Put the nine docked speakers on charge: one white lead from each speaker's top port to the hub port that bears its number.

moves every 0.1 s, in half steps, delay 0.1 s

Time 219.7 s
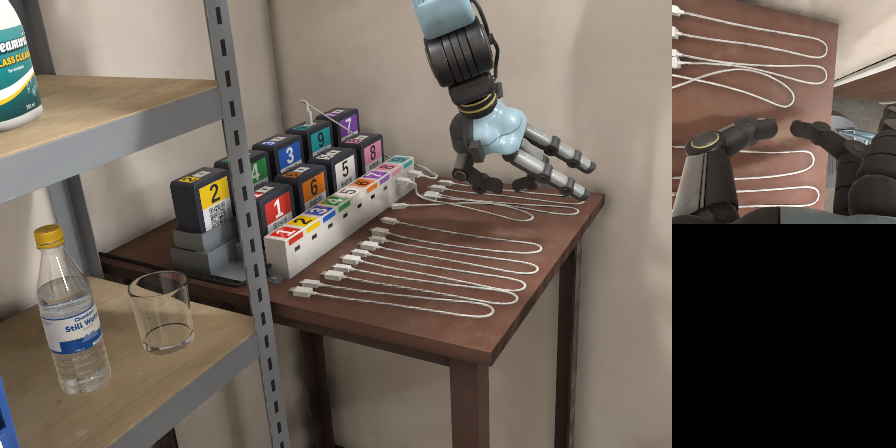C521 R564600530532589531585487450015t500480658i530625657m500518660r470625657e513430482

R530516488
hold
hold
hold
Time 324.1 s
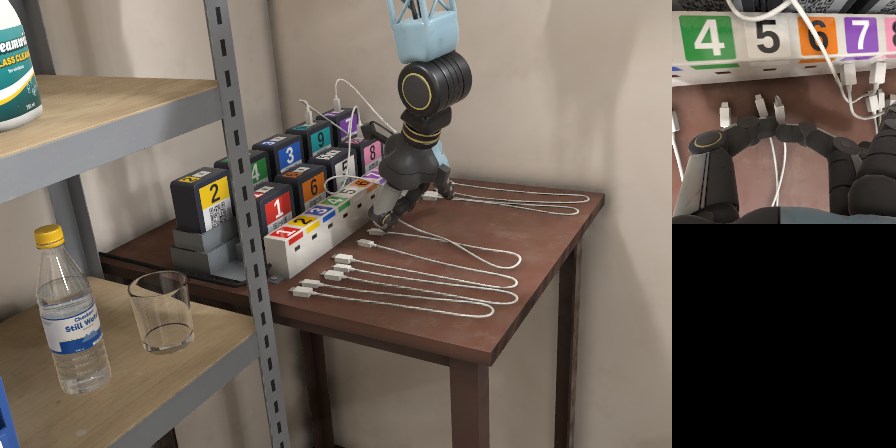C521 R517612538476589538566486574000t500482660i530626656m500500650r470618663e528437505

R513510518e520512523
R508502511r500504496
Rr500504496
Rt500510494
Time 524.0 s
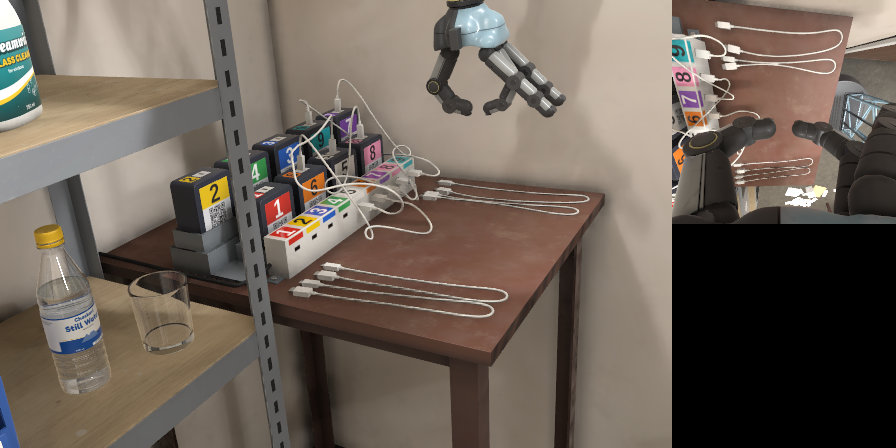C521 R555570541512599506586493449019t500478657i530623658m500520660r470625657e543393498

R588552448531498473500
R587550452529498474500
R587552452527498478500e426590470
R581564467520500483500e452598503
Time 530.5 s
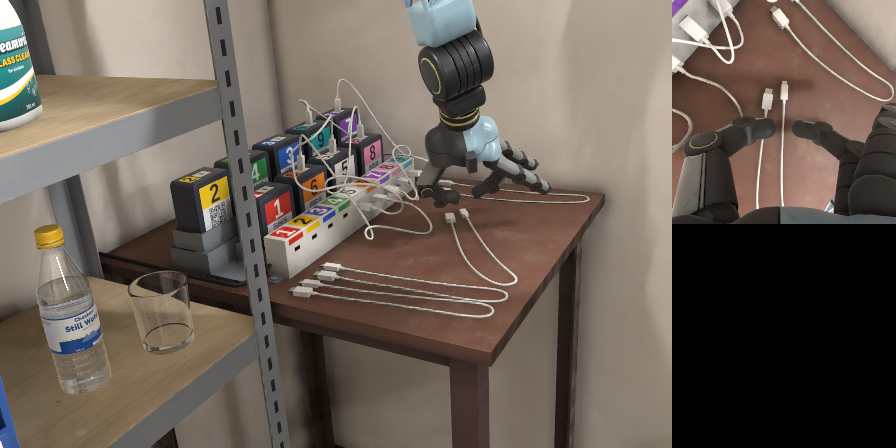C521 R546604535510589544599486506019t500478658i530623658m500520660r470625657e519430491

hold
hold
hold
hold
R489512504500502500500
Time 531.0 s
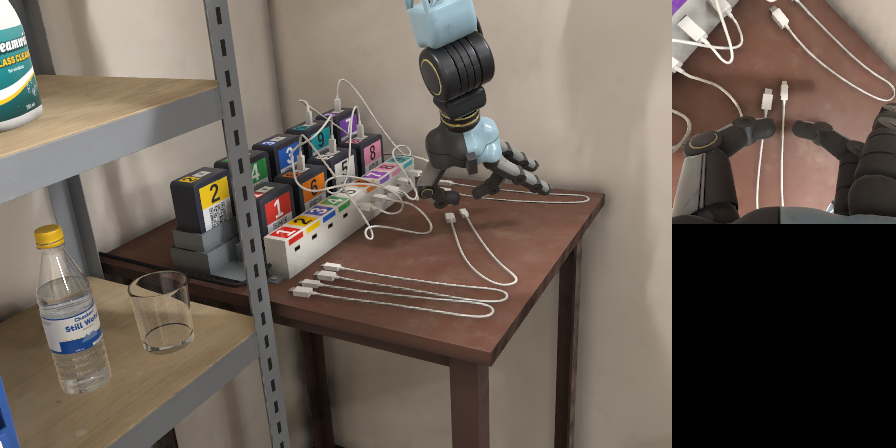C521 R546604536510589544599486506019t500478658i530623658m500520660r470625657e519430492

R479524510500506500500
R471536514500510500500
R470536516500510500500e472542471
R478534513500506500500
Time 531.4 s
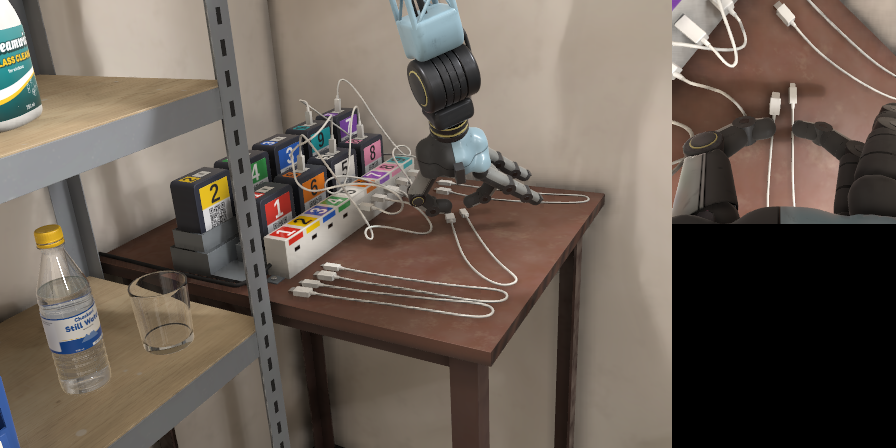C521 R542609538512589543599486501019t500478658i530623658m500520660r470625657e516434489

R489530508
R499522506
R501516503
R499508502
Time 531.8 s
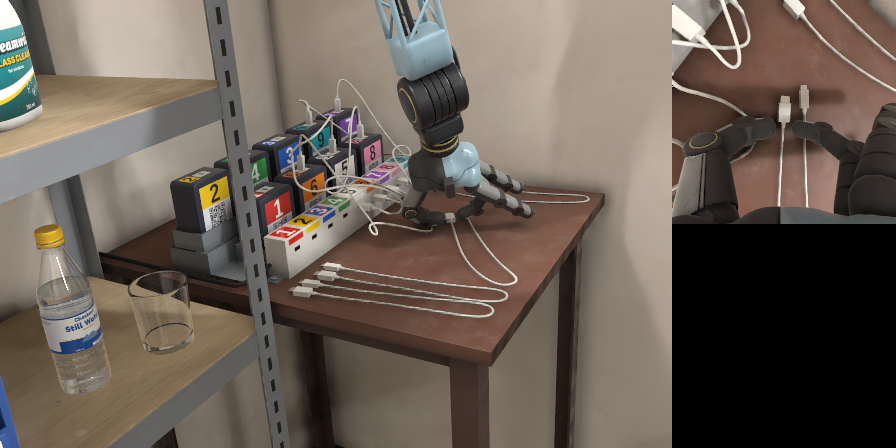C521 R540615539513589543599486499019t500478657i530623658m500520660r470625657e514442487

hold
hold
hold
Rt500498502
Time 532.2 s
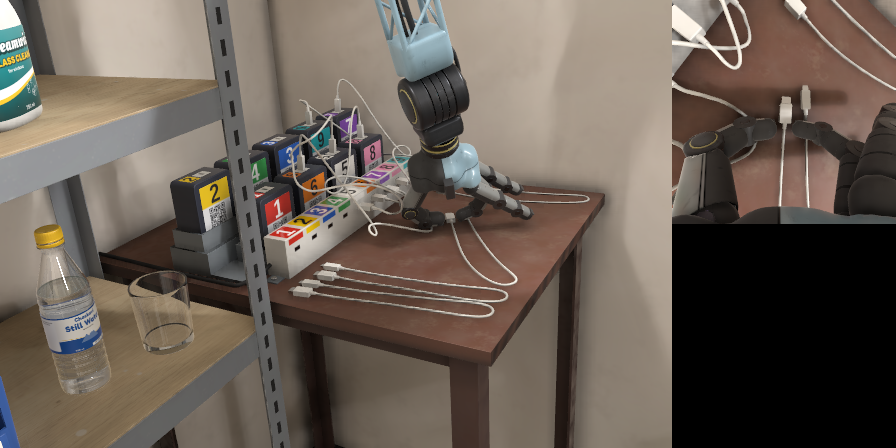C521 R539615539512589543599487499018t500479657i530623658m500520660r470625657e514442488

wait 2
Rt500498503
Rt500502502i500501499m500497501
Rt500504501m500496500
Rm500495500
Rt500504501i500502498m500495500
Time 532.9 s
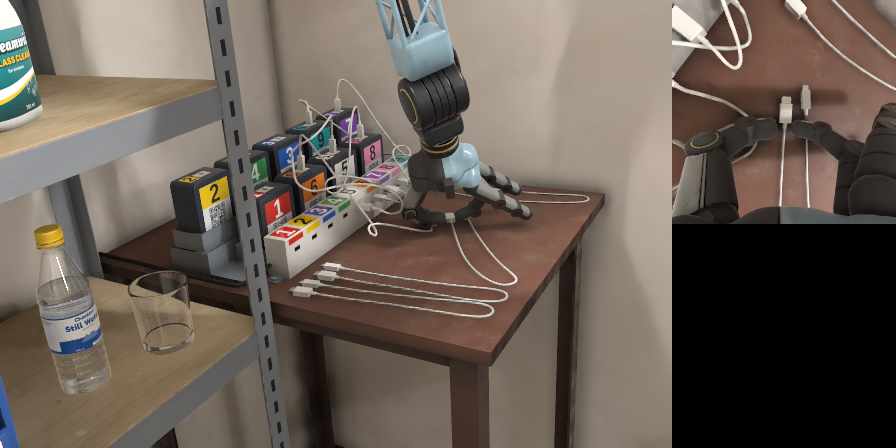C521 R539615539512589543599487499015t500480657i530623659m500518660r470625657e514441488

Rt500503501m500495500
Rt500503501m500495500
Rt500501499i500502498m500495497
Rt500507496i500499500m500486492r500496503
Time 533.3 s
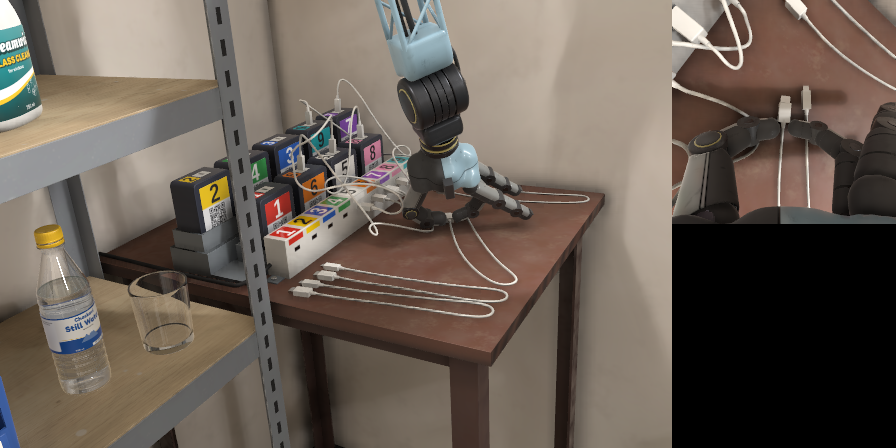C521 R539615540512589543599487499009t500483658i530622660m500515661r470625657e514442488

Rt500512493i500496504m500478486r500493506
Rt500514492i500493505m500477485r500493506
Ri500493505r500492506
Ri500492506r500492506
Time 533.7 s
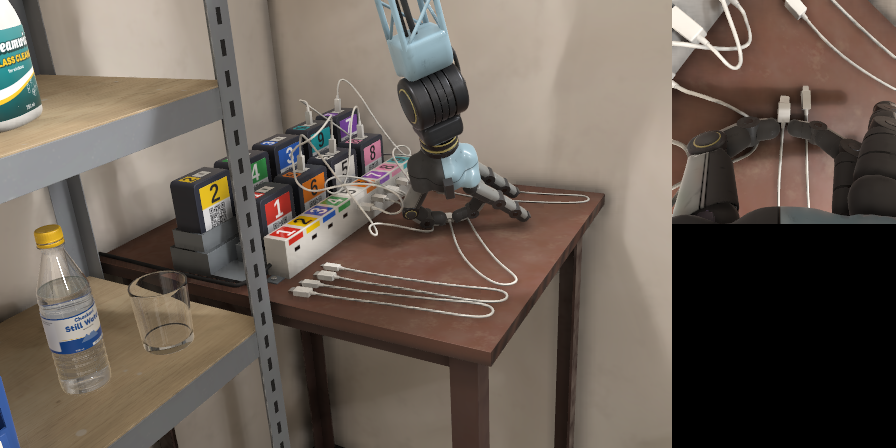C521 R539615540512589543599487499009t500483657i530615665m500514661r470618662e514442488

Ri500492505r500492506
Ri500492505r500492505
Ri500496502r500492505
Ri500495503
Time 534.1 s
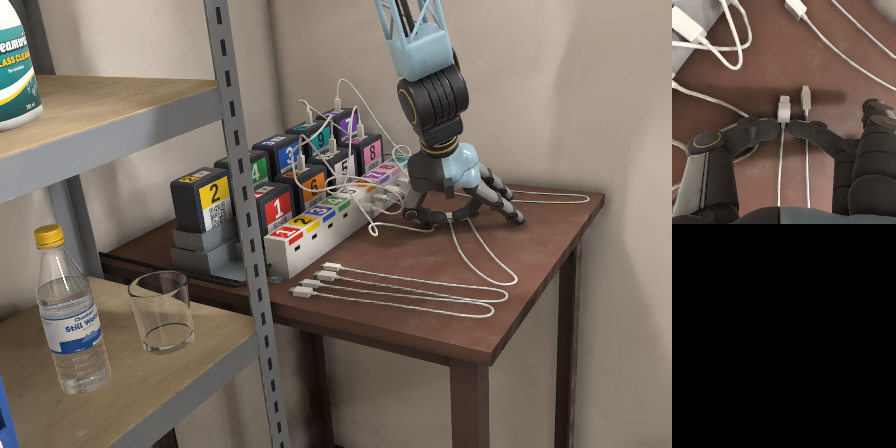C521 R539615540512589543599487499009t500483657i530606671m500514661r470611668e514442487

Ri500495503r500492505
hold
hold
Ri500511493r500512491
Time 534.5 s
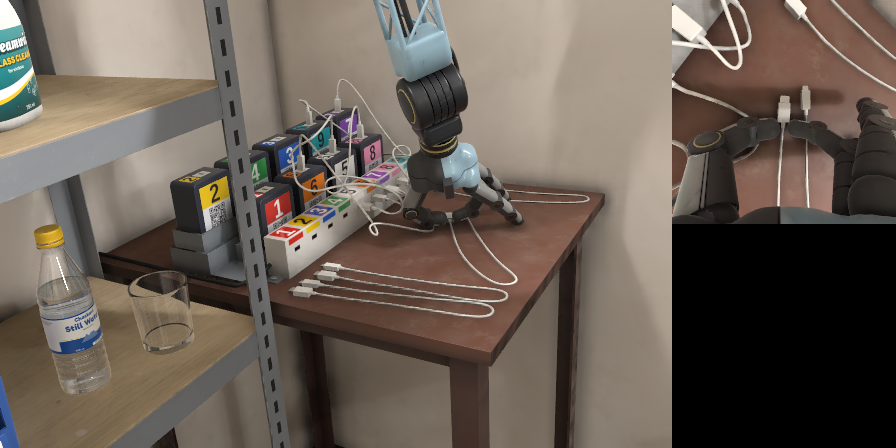C521 R539615540513589543599486499008t500483658i530601674m500514661r470609669e513442487

Ri500513492
Ri500513492r500512491
Ri500511492r500512490
R503504499i500508494r500507494
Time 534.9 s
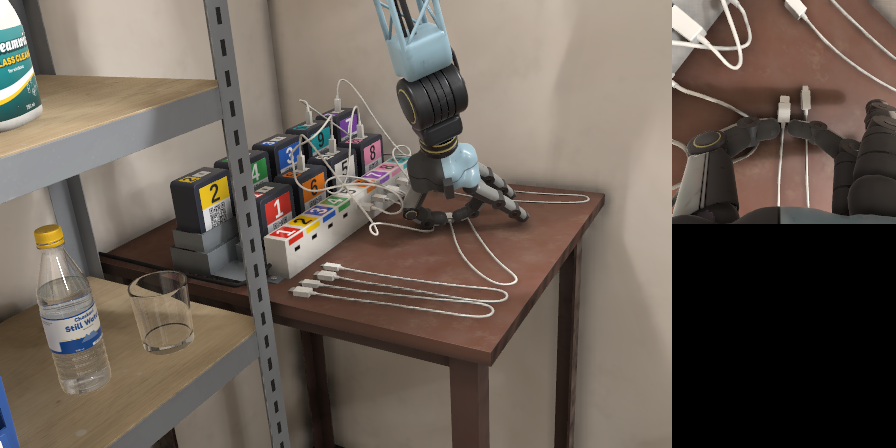C521 R539615540512589543599486499009t500483657i530614666m500514661r470620661e514442487

Rr500504497
Ri500505496
hold
hold
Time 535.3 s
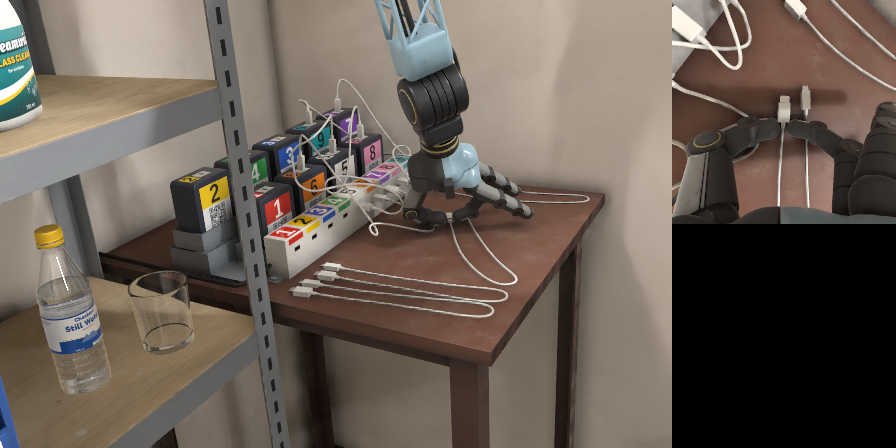C521 R539615540512589543599487499009t500483657i530621660m500514661r470625656e514442488

R503494499
R503482499
R500464500
R498448499498498499500
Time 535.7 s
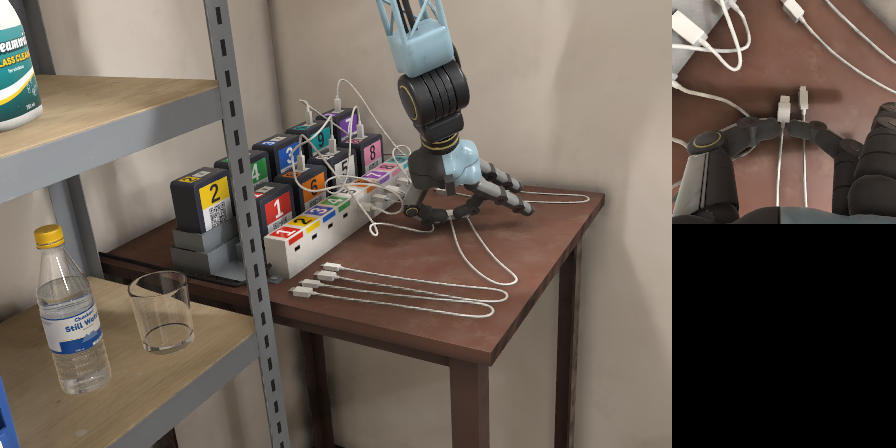C521 R540613540512589543599486499008t500482658i530621660m500514661r470625656e514440488

R499442497493488496500
R498442499486476493500
R498446499480470490500
R496446500479468489500
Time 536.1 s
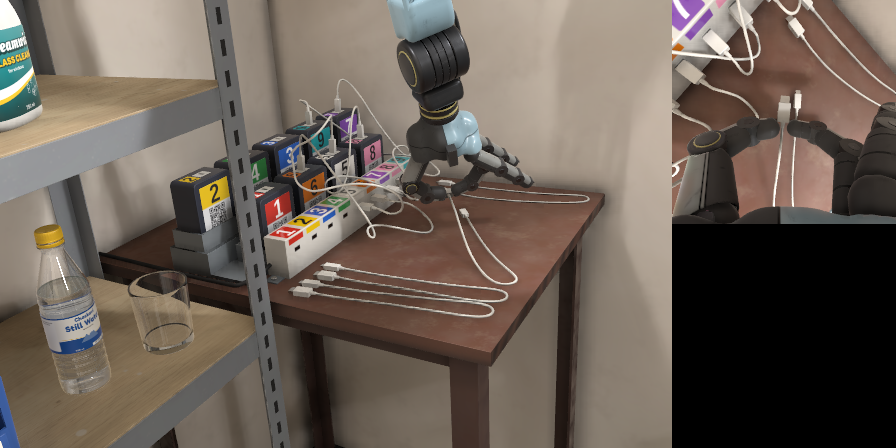C521 R539600539511592537597483514008t500482658i530621660m500514660r470625656e518425488

R489448499480466490500
R482450500479466492500
R470464501478468491500
R457476505479468489500
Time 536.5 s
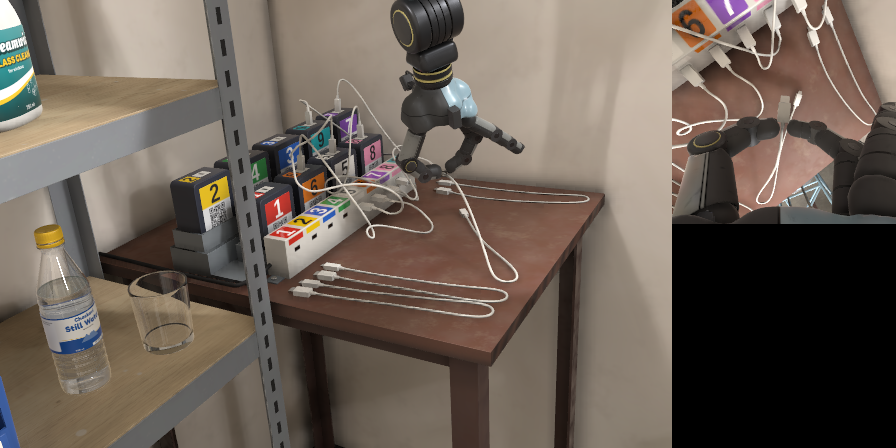C521 R536591539509596527590480539008t500482658i530621660m500514660r470625656e523414490

R447492507480468490500
R444500505479468492500
R447508507479468492500
R448512510479468492500
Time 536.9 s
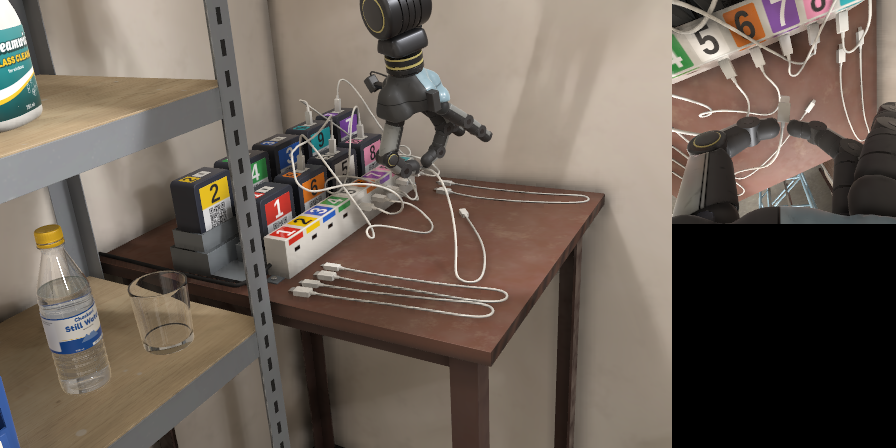C521 R525590540511598515577482561008t500482658i530621660m500514660r470625656e523414490

R451520509480468490500e506530528
R454526508480468490500e506538532
R456532512479468492500e505548531
R459532515481470493500e505548530
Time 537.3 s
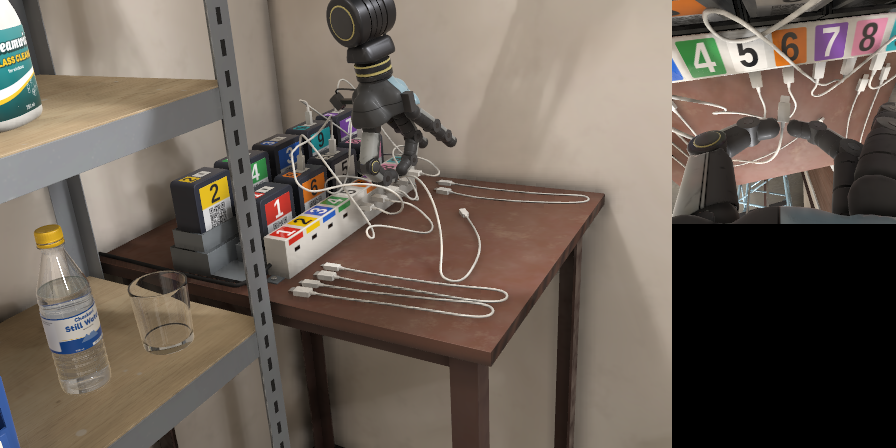C521 R517594541516599506562485577008t500482658i530621660m500514660r470625656e524419493

R462522517487480496500e503542521
R467506517496492500500e500520509
R474494516499498506500
R478490513502500510500
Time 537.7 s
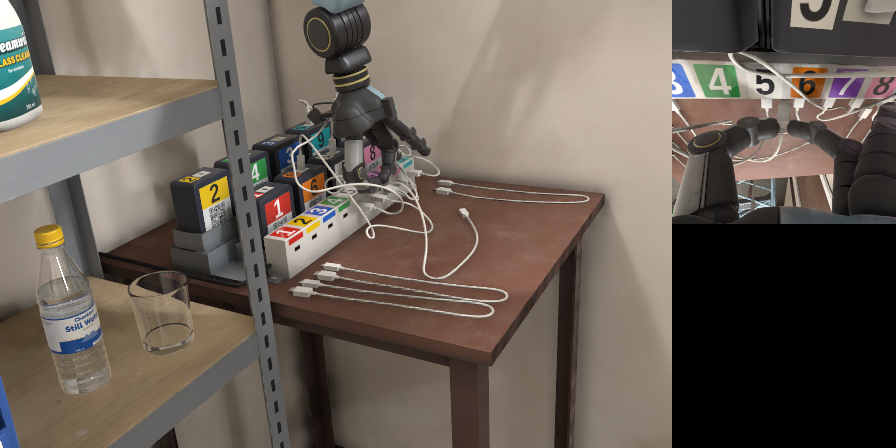C521 R509597544517599501552490585008t500482658i530621660m500514660r470625656e524427498

R482490513503500513500
R484492510504500515500
R487494509504500513500
R490496506505500512500
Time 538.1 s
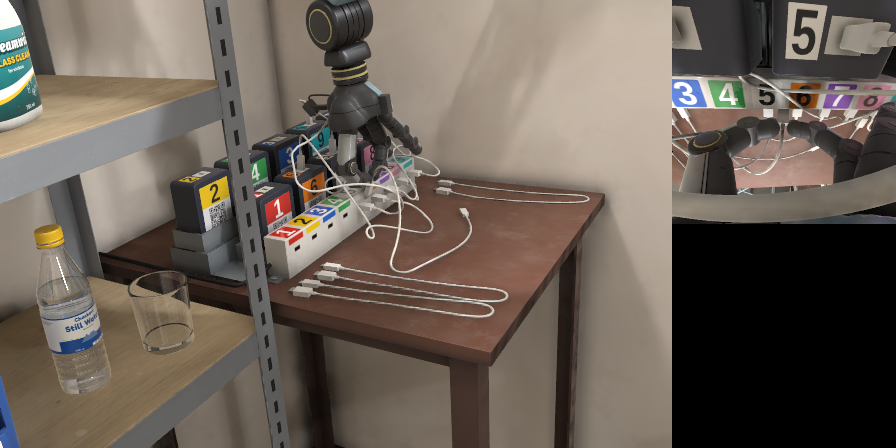C521 R506596547508600503553493585008t500482658i530621660m500514660r470625656e528424501

R494500504
R500500500
R509496496
R520490487
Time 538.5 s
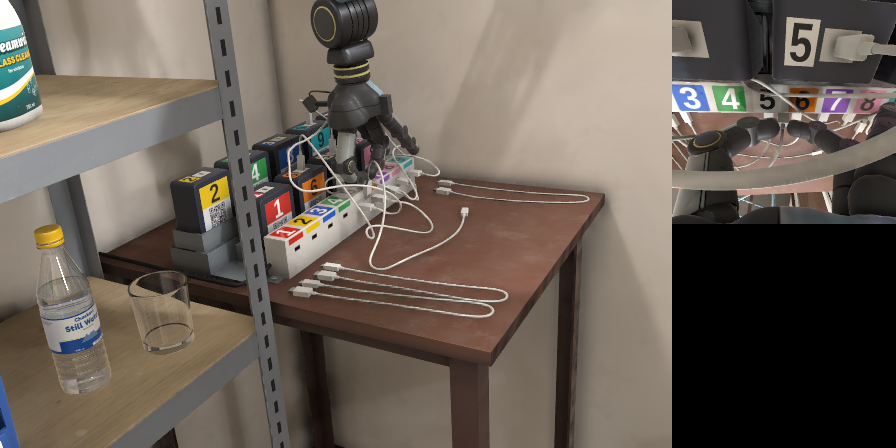C521 R505596547506600505553493585008t500482658i530621660m500514660r470625656e529423502

R536480473
R547474463502500501500
R547476459508498506500
R543480459517496511500
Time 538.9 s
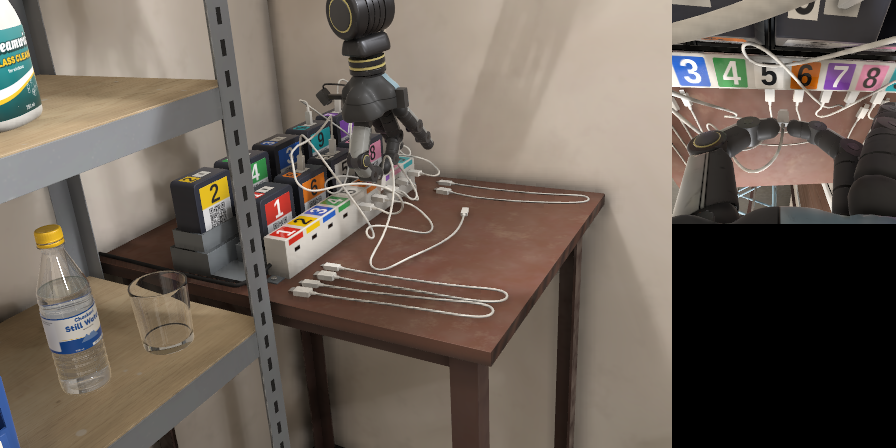C521 R513591541504600507552492585008t500482658i530621660m500514660r470625656e532415501

R535484461526496515500
R529486465529496519500
R526488466530496520500
R527490469530494521500
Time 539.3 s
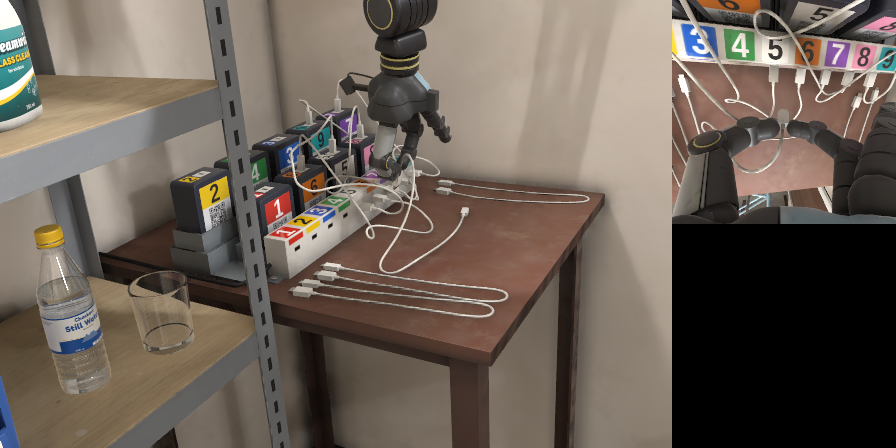C521 R519589535493597523552484584008t500482658i530621660m500514660r470625656e531409497

R523492462529494523500e488512492
R520496461527492527500e491526504
R510502458526492529500
R503508459524492528500
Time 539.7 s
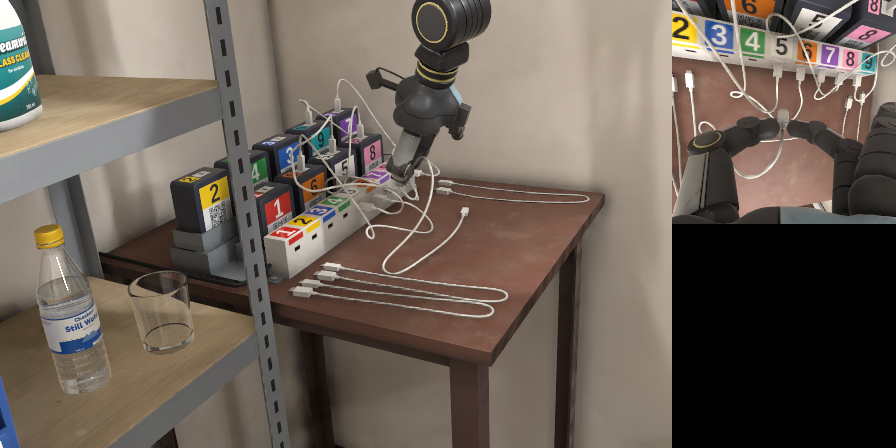C521 R523587528476588540551476583008t500482658i530621660m500514660r470625656e529410495

R495512460521492530500
R490516462519492534500
R489520463515492537500
R486520466513492538500
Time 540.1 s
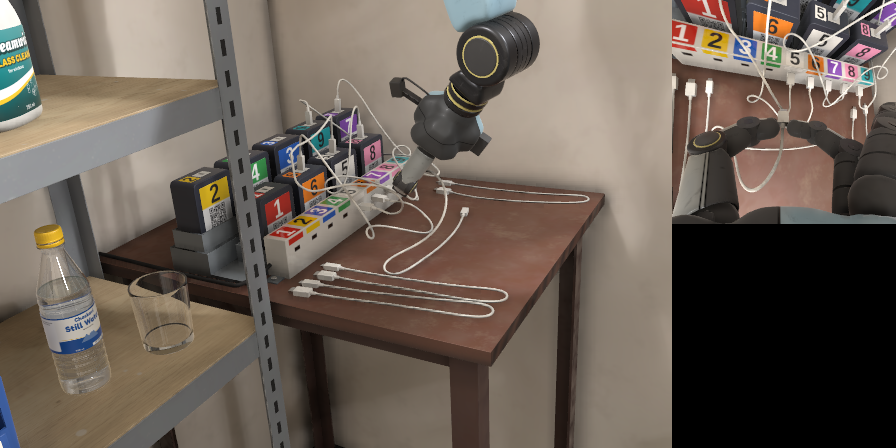C521 R521589519453573550551476582008t500482658i530621660m500514660r470625656e526428500

R486520466511492537500
R486520466510492538500
R487522469507494539500
R486524471505494540500e508618520
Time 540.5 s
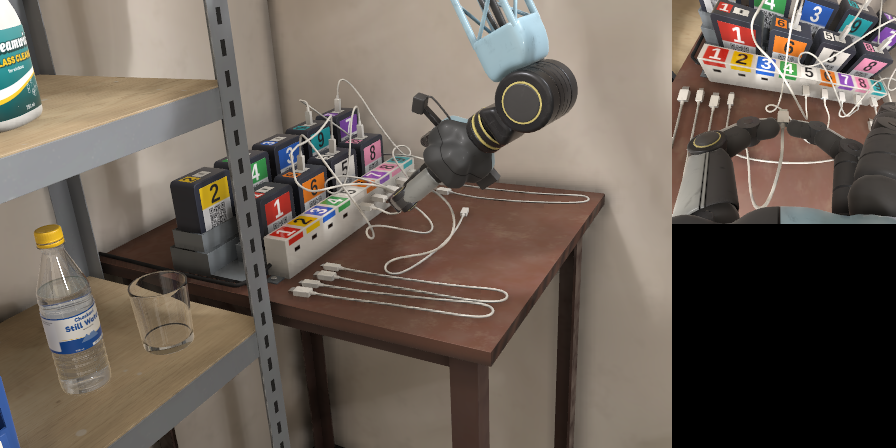C521 R518592512435556552552484584008t500482658i530621660m500514660r470625656e527448506

R482526473505496540500
R480532477504496538500
R466546488502498528500
R454556497501498516500
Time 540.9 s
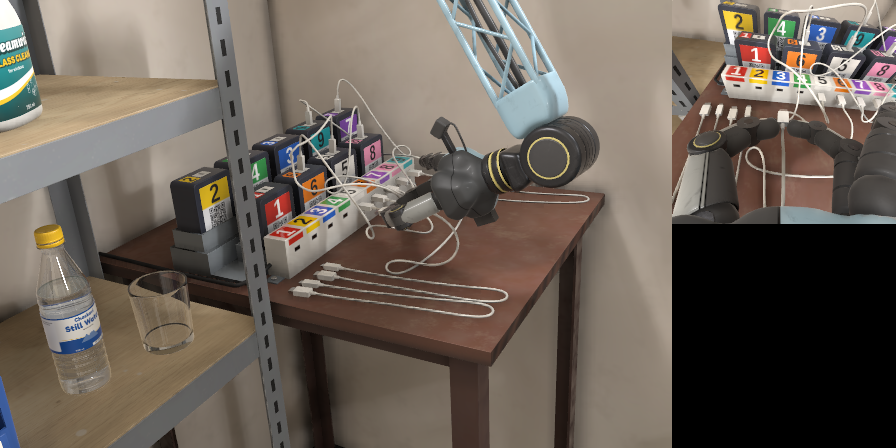C521 R513598507422538551553495585008t500482658i530621660m500514660r470625656e529469508

R449546508
R457530514
R475512514
hold
